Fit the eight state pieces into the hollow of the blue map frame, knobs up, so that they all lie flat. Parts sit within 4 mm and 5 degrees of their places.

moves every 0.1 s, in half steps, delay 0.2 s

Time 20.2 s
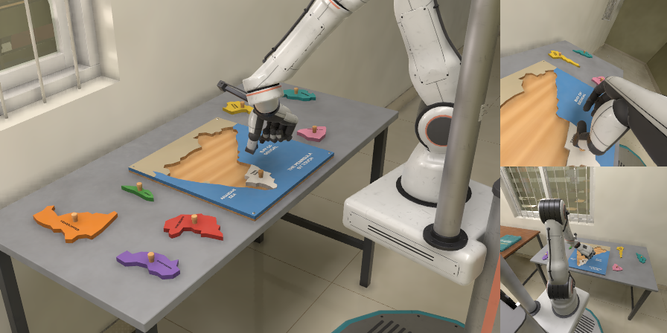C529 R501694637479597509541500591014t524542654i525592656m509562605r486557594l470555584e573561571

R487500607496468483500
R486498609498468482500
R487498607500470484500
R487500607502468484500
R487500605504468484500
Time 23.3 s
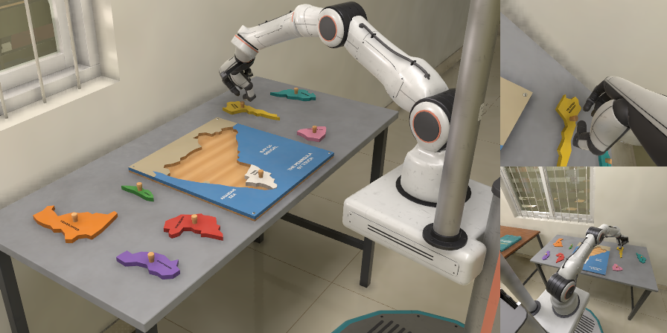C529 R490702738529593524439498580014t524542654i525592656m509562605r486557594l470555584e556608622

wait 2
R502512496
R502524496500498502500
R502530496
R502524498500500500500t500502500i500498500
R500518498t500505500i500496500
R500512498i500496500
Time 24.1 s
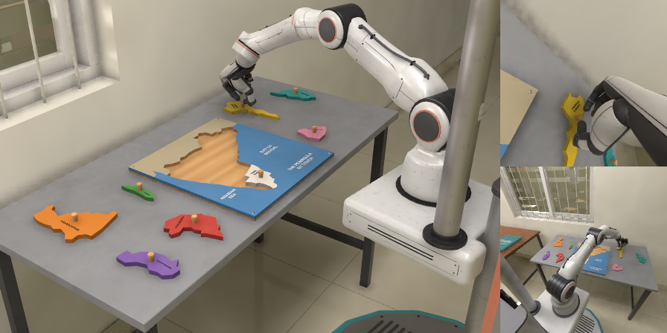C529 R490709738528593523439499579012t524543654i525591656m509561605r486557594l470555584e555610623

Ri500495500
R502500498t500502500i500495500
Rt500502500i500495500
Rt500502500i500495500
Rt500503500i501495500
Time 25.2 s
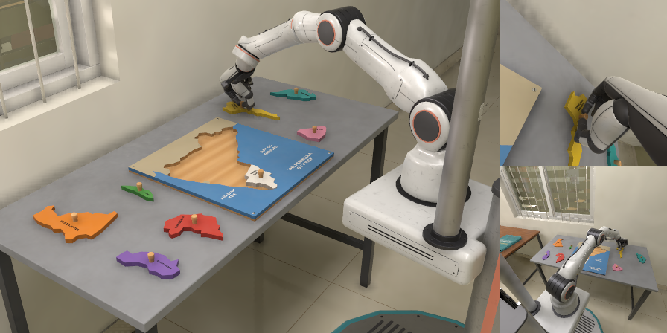C529 R490710738528593524439499579001t524549654i526581656m509561603r486557592l470556583e555611623

Rt501507498m500500495r500500496l501501497
Ri501494498m500500496r500500496l501501497
Rm500500496r500501496l500501497
Rm500500496r500501496l500501497
Ri501493497m500500496r500501496l500501497
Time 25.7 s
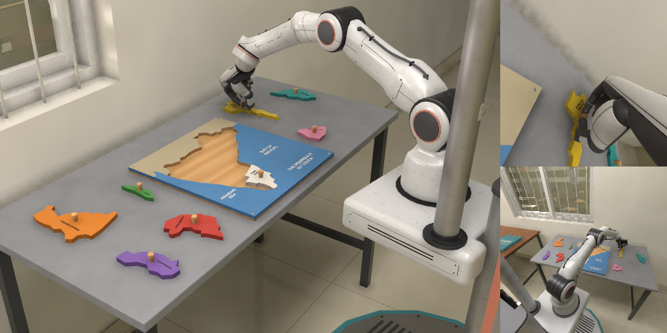C529 R490710738528593524439499579000t525550654i526581656m509562596r486557586l470558577e555611623

Rm500501496r499501496l500501497
hold
R502496500m500502498r499502498l500501498
hold
hold
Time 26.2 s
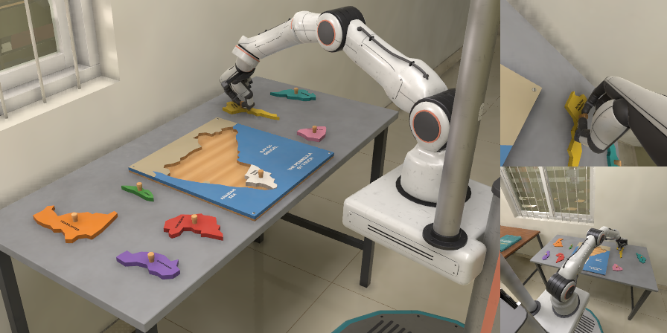C529 R490710738528593524439498579001t524550654i526580657m509563590r486559581l469559573e555611623

Rt501507497m500500499r500502499
hold
R500492498
R500480498502500502500
R501460494504498502500
R501438486506494501500
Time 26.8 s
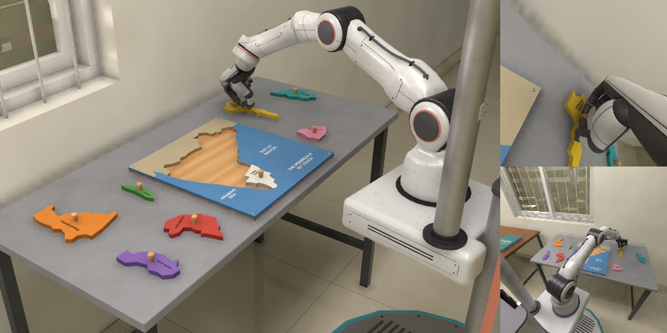C529 R490708738528593524439498579001t525550654i526580657m509564589r486561580l469560572e555610623

R499432472506486497500
R498438458509478495500
R498458441509470493500
R499476430509464491500
R499488417509456489500
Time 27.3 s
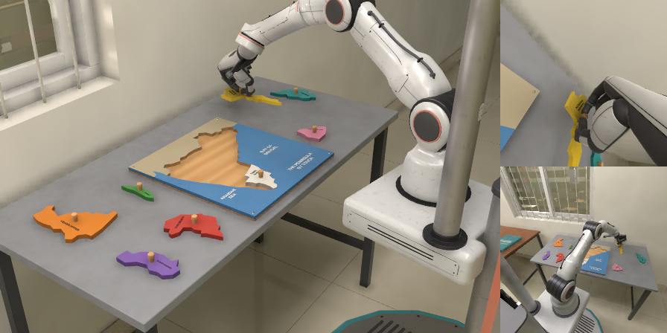C529 R489693730525590536427494568001t525550654i526580657m509564589r486561580l469560572e560592615

R498494405509450491500
R498496401507448493500
R501500396504446496500
R501504396502446498500
R501510392500446500500
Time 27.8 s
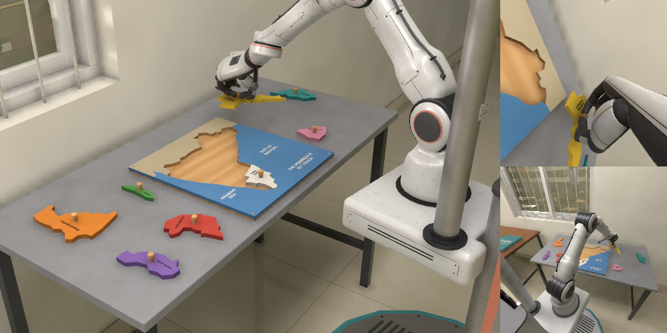C529 R487690704509583554403496522001t525550654i526580657m509564589r486561580l469560572e567576603

R501510394496444500500
R501508398494444499500
R503506400492444499500
R502504404492444497500
R500504407492446497500
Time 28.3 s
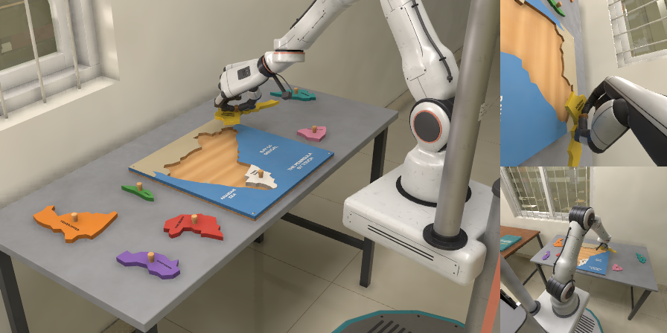C529 R485691679484583553403497475001t525550654i526580657m509564589r486561580l469560572e575569597

R497506409492444497500
R499504413490444495500
R499504417491444493500
R498506421493446493500
R498508425493446491500
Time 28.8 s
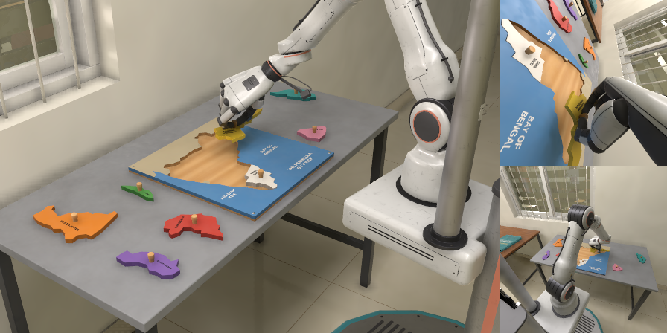C529 R484692654465586536428499431001t525550654i526580657m509564589r486561580l469560572e575568596

R499514434493452489500
R497522447493458491500
R498530464493470491500
R500536478493480493500
R501532488494490495500
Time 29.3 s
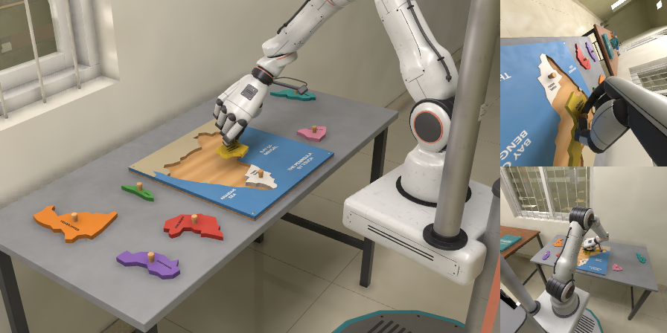C529 R483698637462591516461500408001t525550654i526580657m509564589r486561580l469560572e569573599

R502524496
R500514498498500498500
hold
hold
R502498500
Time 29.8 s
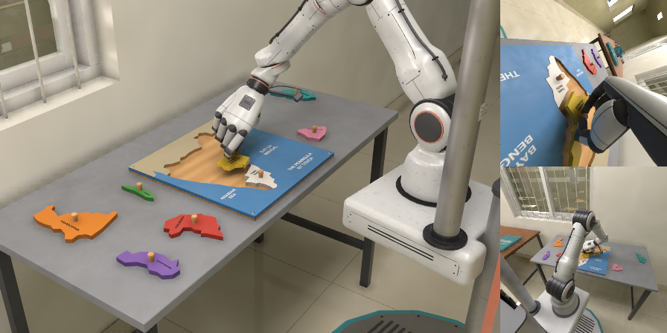C529 R483704635464592512465498406001t525550654i526580657m509564589r486561580l469560572e565577602

hold
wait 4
R502500498500498500500
R504504498500496500500
R504508498500494502500
R504510500
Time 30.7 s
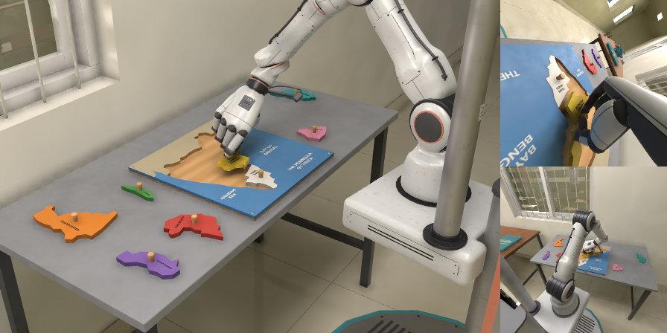C529 R483704635464592511466498406001t525550654i526580657m509564589r486561580l469560572e565577603

R504510500500498500500
R502510500
R502508498
R502508498
R502510498
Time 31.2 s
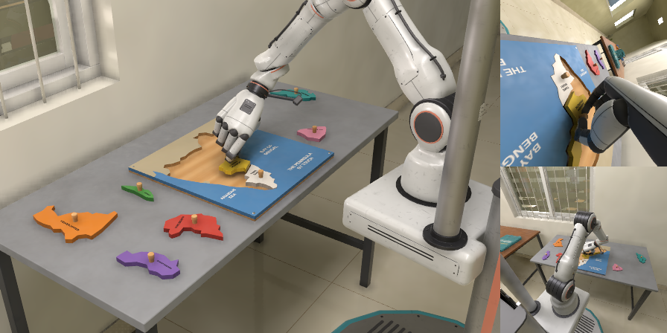C529 R483708635463592510468498405001t525550654i526580657m509564589r486561580l469560572e564579604

R504508500
R508504503
hold
hold
hold
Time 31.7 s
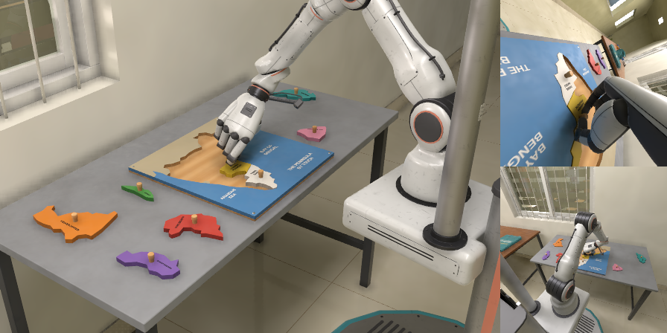C529 R484709636463592511468498405001t525550654i526580657m509564589r486561580l469560572e564580605

R502500498t501504499i501496498
Rt500501500i500499500
Rt500499500i500501500
Rt500498500i500502500
Rt500498500
Rt500497500i499502500
Rt500493500i499508500m500499505r500498503l501498503
Ri499508500m500499508r500496505l500498505
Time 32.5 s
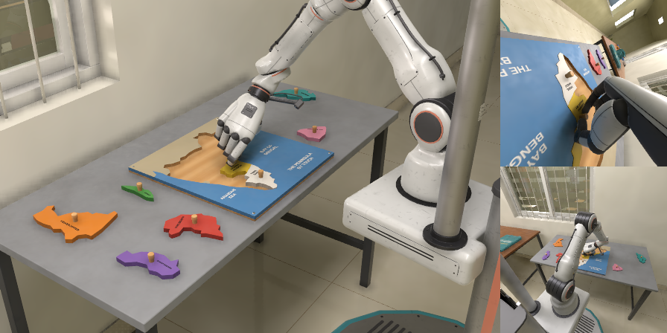C529 R484710636463592511468498405005t524547654i526583657m509564589r486561580l469560572e564580605

Rt500497500m500499508r500497509l501497508
Rm500500509r500500506
R502496500m500500508r500500504l500500504
R502488500m500500506r500500503l500500502
R500476500r500500503l500500502
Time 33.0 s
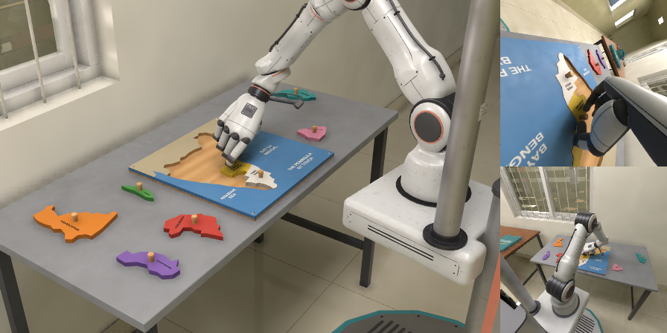C529 R484709636463592511468498405013t524542654i525591657m509562603r486558589l469557581e564580605

R498460498m500500502r500500503l501500502
R493446493r500500503l501500502
R476442483r500499502
R458448476500502500500l500499501
R441464466500502498500
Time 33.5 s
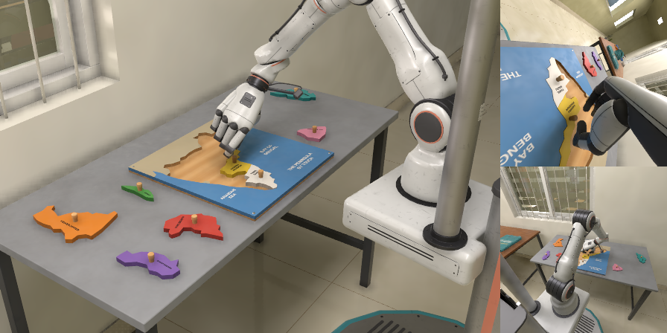C529 R481699634463592511468498405013t524542654i525591657m509562605r486557593l470556584e566575600

R428478458500502498500
R419492451
R415496449500502500500
R413498449500504500500l501500500
R413498449
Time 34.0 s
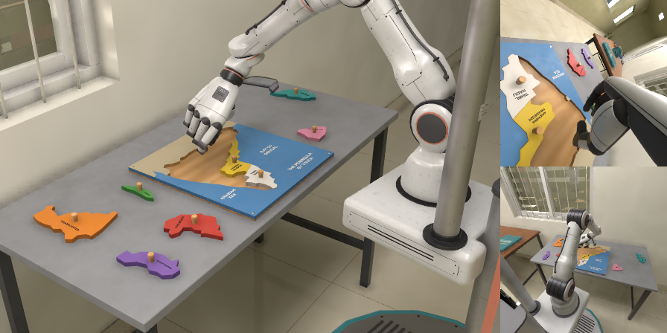C529 R461693623465593512466499406013t524542654i525591657m509562605r486557594l469555584e558577595

R413500449500502500500
R413500449502504500500
R415500449
R415502451500502502500
R424514456500502502500
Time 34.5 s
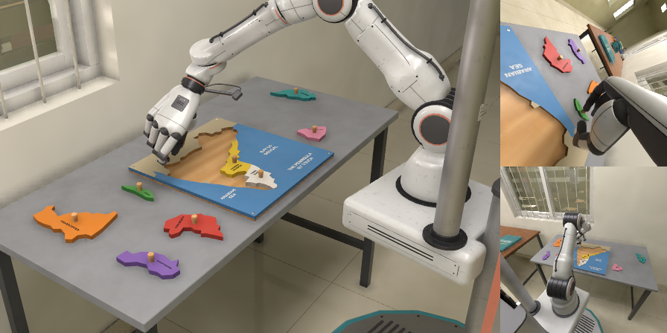C529 R437693609467594513463501407013t524542654i525591657m509562605r486557594l470556584e546584589

R439526463500502502500
R457534473
R473536485
R488530495
R496518500
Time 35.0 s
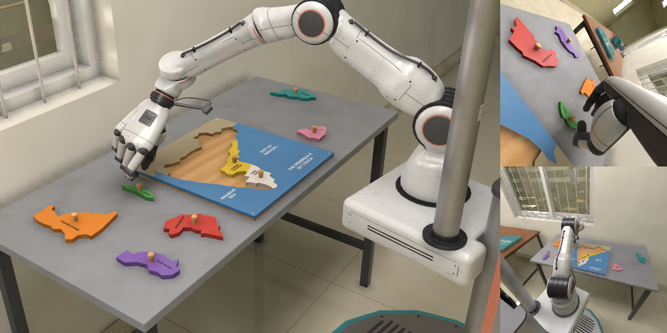C529 R421702599468594513462500407013t524542654i525591657m509562606r486557594l470556584e536595587

R502506500500502502500
hold
hold
hold
hold
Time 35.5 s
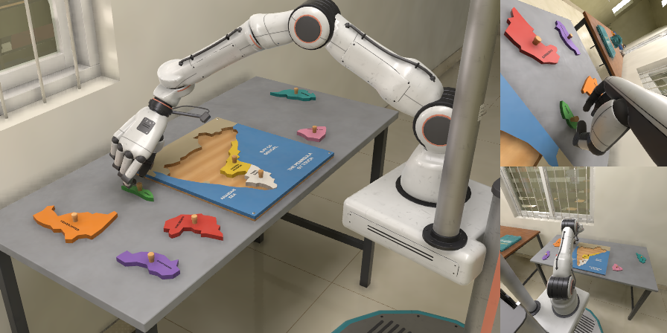C529 R421703599468594514461500408013t524542654i525591657m509562606r486557594l470556584e535596587

hold
R502498502
hold
R504498502
hold
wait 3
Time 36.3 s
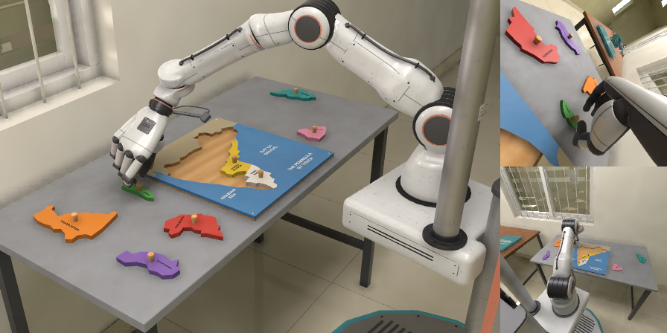C529 R421703600468594514461500408013t524542654i525591657m509562606r486557594l470556584e535597587

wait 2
R502508500
R502518500
R502526500
R502524500t500503500i500497499
R504518500t500505500i500494499
R504510498i501495500
R502504498t500503500i500495500
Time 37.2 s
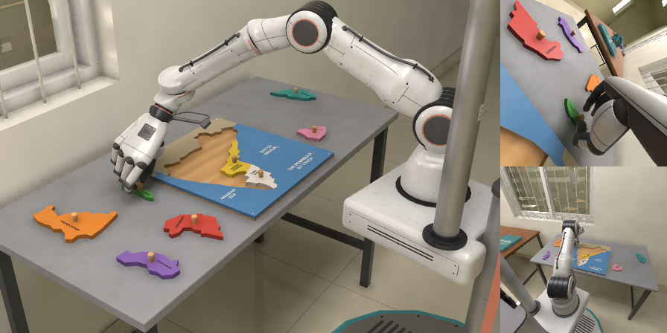C529 R421709600468594514461500408011t524543654i525590657m509562605r486557594l470556584e534600588

Rt500502500i500495500
Rt500502500i500495500
Rt500503500i501495500
Rt500504500i501495500
Rt500500499i500498499
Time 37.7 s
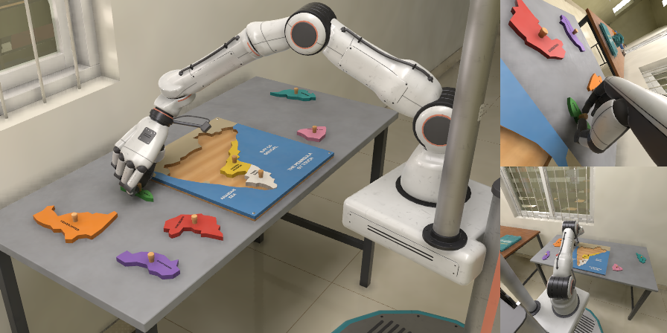C529 R421710600468594514461500408003t524548655i525582657m509562605r486557594l470556584e534600588

Rt501503498i501497497m500500497r500501497l500500498
Rt501506497i501494496m500499495r500500496l501500496
R504496500t501507497r500500496
R504486500t501507497i501493497m500500495r500500496l501501496
R504474500500498500500m500500495r500500496l501501496
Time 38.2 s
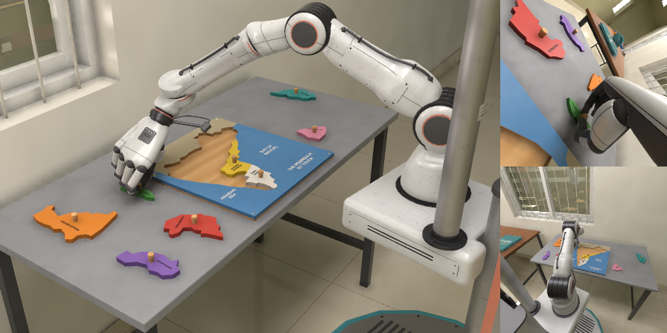C529 R421710600468594514461500408000t524549654i526580656m509561602r486557590l470556581e534600588

R510454501t501507498r500501496
R522440502500496500500m500500496r500501496l500501497
R542436502500494500500m500500496r500501496l500501497
R562450503498490500500
R580468504498486500500m500501496r499501497l500501497
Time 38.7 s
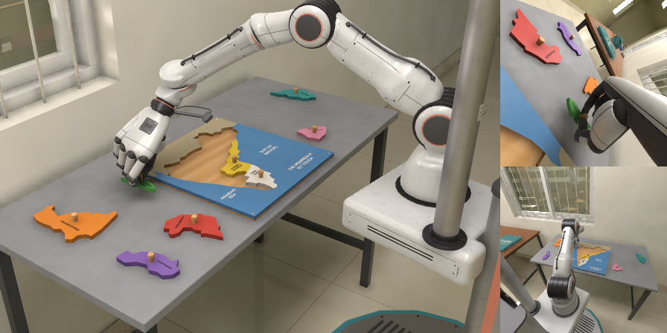C529 R424700600467593513464500407000t525550654i526580656m509562595r486558584l470557576e539592587

R592486508498484500500
R602496507498484498500
R608498507498484498500m500502498r500502498l500501499
R610498506498482498500
R610498506498480498500
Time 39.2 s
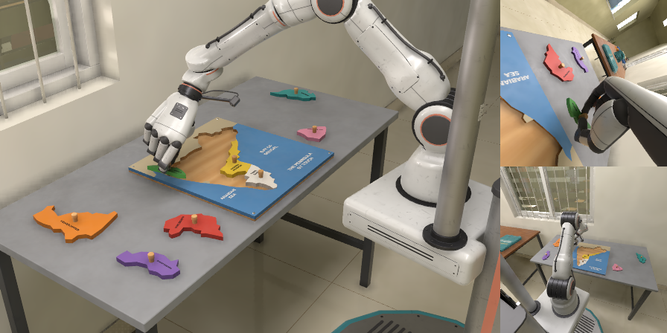C529 R447695601465593508476499403000t525550654i526580656m509563590r486558581l469559573e552578588

R610500506498480498500
R610500508498482498500
R608500507498482496500
R606502505498482496500
R592512504500484496500
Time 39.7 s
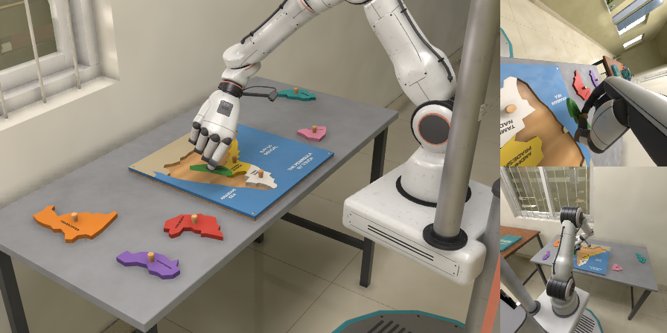C529 R476695603463593501493499400001t525550654i526580656m509564589r486560580l469559572e564570588

R578524504500488498500
R552532503498492498500
R528536503
R512530501500498496500
R504520498
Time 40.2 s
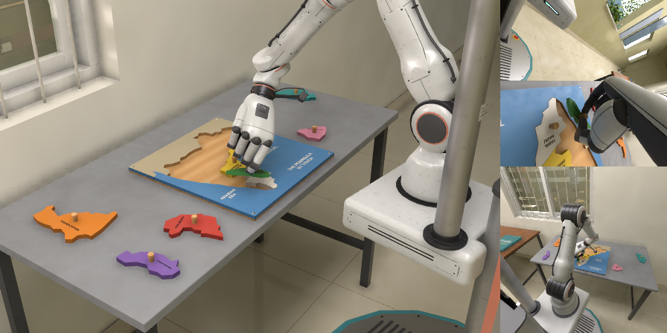C529 R496700604464593497504498400001t525550654i526580656m509564589r486560580l469559572e568569590

R502508498
hold
hold
hold
hold
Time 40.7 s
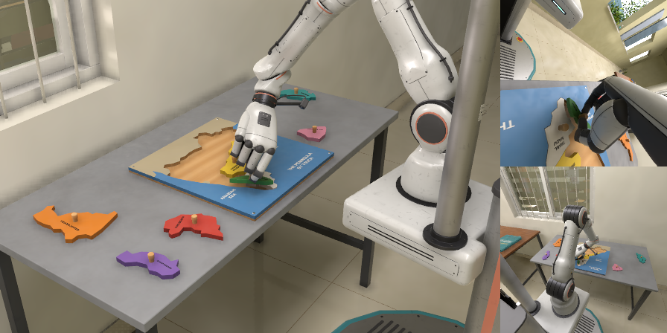C529 R497704604465594497504498400001t525550654i526580656m509564589r486560580l469559572e567570591

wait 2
R502502500
R502506502496504498500
R502508502494506495500
R502510500
R502510498
R502508498
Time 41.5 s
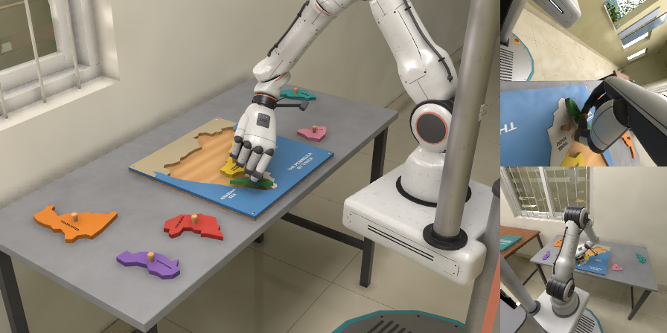C529 R497706604467594496502496400001t525550654i526580656m509564589r486560580l469559572e565571593

R502508500
R502510500
R502510498
R504506496502498500500
R502502496
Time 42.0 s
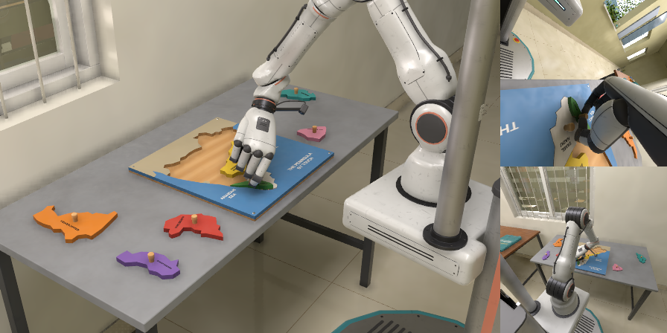C529 R497709604467594496502496400001t524550654i526580656m509564589r486560580l469559572e564573594

hold
R502498500
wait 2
Rt501503499i501497499
R502500498t500500499i500499500
Rt500499500i500501500
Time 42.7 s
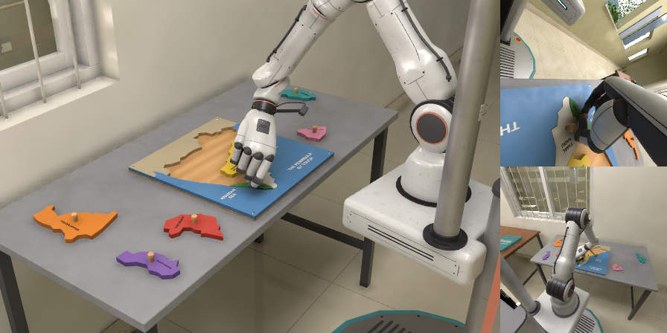C529 R497710603467594496502497400001t524550654i526580656m509564589r486560580l469559572e564573594

Rt500498500i500502500
Rt500498500i500502499
Rt500497500i499503499
Rt500493500i499509500m500498506r500500504l501498504
Rt500495500i499508500m500497510r500498505l500498504
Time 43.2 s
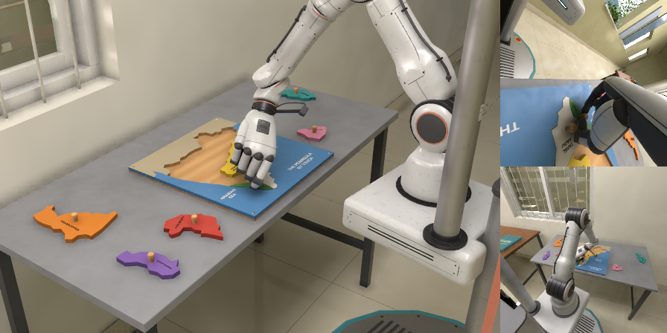C529 R497710603467594496502497400006t524547654i526583656m509564589r486560580l469559572e564573594

Rm500497511r500498510l501497508
Rm499500509l500499505
Rm499501506r500499506l500500504
Rm500501504l500500502
Rr500500503l501500502
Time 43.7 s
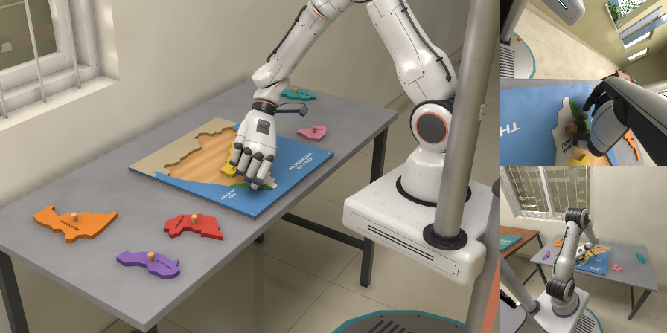C529 R497710603467594496502497400014t524541654i525591656m509562603r486558590l469557580e564573594

R502500498l501500502
Rl501500502
hold
Rl500499501
Rl500499501
R502492500
R502480500
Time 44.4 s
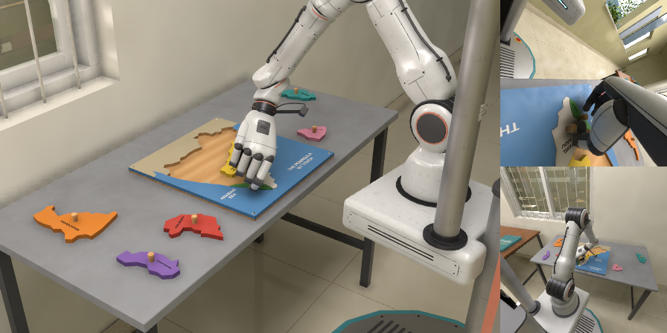C529 R497710603467594496502497400014t524541654i525591656m509562605r486558593l470556584e564573594

R502462502
R503444508498502500500
R506438523498508500500
R512444541500516500500
R516462562500524502500
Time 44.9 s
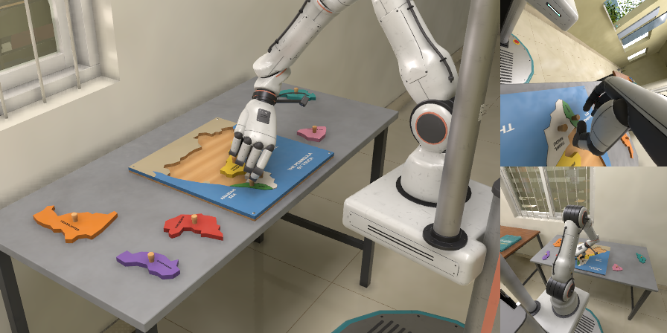C529 R497699606467594496500496400014t524541654i525591656m509562605r486558593l470555584e569568591

R520480581500530502500
R522494593502534500500
R524498597502538500500
R526498599502538500500
R526500601502538500500
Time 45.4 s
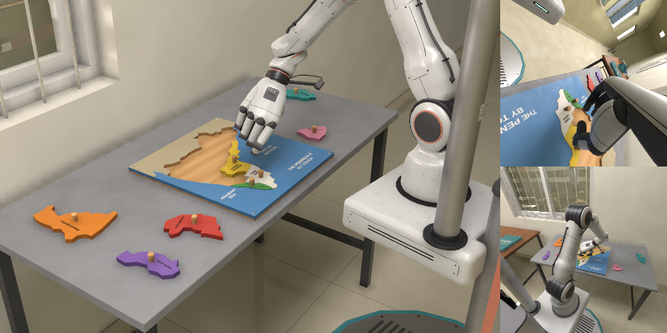C529 R502694628467594506472496404014t524541654i525591656m509562605r486558593l470555584e576567595

R523500603504538500500
R523500603504540500500
R526498601504540500500
R526498601504538500500
R525498603504538500500
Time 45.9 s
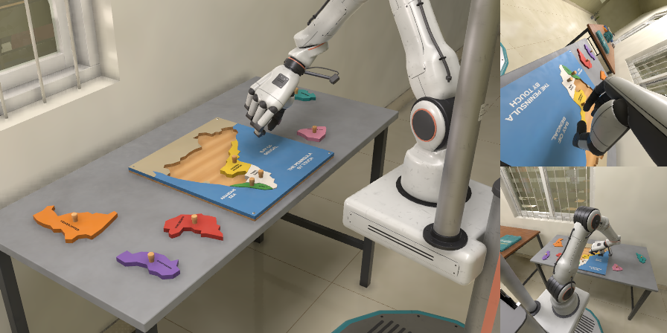C529 R509694656471594518440496420014t524541654i525591656m509562605r486558593l470555584e582570603

R524500601504540500500
R523500603504540498500
R525500603504540498500
R525498603504540500500
R526498601504538500500
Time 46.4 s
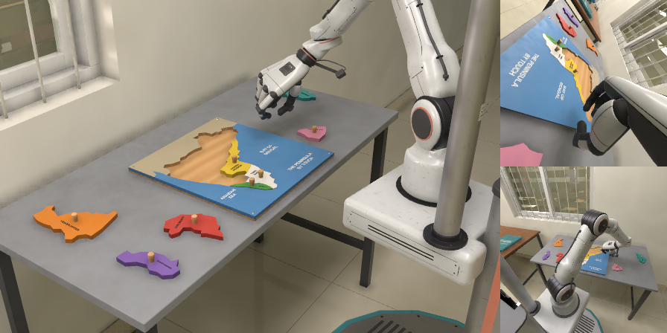C529 R516694685479594528415497447014t524541654i525591656m509562605r486558593l470555584e585574611

R524498601504538498500
R524500601504538498500
R524498601506540499500
R524498601506540499500
R524498601504538498500
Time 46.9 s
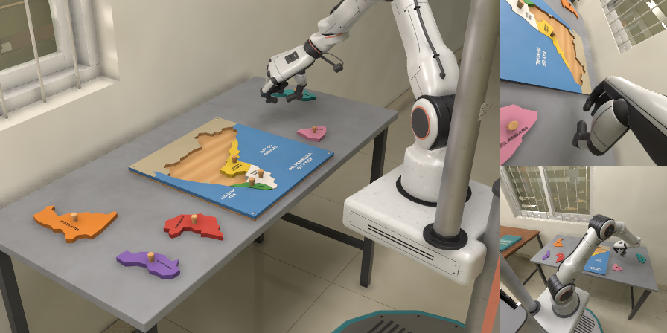C529 R523694713491594534402498480014t524541654i525591656m509562605r486558593l470555584e587580618

R525500603504538498500
R523498603504540498500
R523498603506540499500
R522498601506538499500
R522498601504538498500
